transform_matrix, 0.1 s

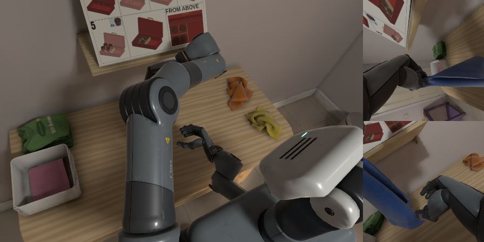R 465 -74 961, 59 69 -41, 75 -66 -2, 43, tips 17 17 124, 26 76 125, 6 77 125, -15 77 121. L 550 11 1153, -45 55 -71, -78 -63 0, 0, tips 16 -45 123, 24 -55 126, 6 -51 125, -13 -47 121. Base. Camera 66 227 1757, 48 -34 -81, -46 -88 10
right matrix: 0.278 0.754 0.595 0.465 0.297 -0.656 0.694 -0.074 0.914 -0.016 -0.406 0.961; gripper: 0.043; thumb: 0.017 0.017 0.124; index: 0.026 0.076 0.125; middle: 0.006 0.077 0.125; ring: -0.015 0.077 0.121
left matrix: 0.445 -0.776 -0.446 0.550 -0.551 -0.630 0.547 0.011 -0.705 0.002 -0.709 1.153; gripper: 0.000; thumb: 0.016 -0.045 0.123; index: 0.024 -0.055 0.126; middle: 0.006 -0.051 0.125; ring: -0.013 -0.047 0.121
base: 0.000 0.000 0.000

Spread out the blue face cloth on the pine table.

right matrix: 0.278 0.754 0.595 0.465 0.296 -0.657 0.694 -0.074 0.914 -0.017 -0.406 0.961; gripper: 0.044; middle: 0.006 0.076 0.125
left matrix: 0.446 -0.776 -0.446 0.550 -0.551 -0.631 0.547 0.011 -0.705 0.002 -0.709 1.153; thumb: 0.022 -0.080 0.103; index: 0.022 -0.028 0.114; middle: 0.006 -0.040 0.119
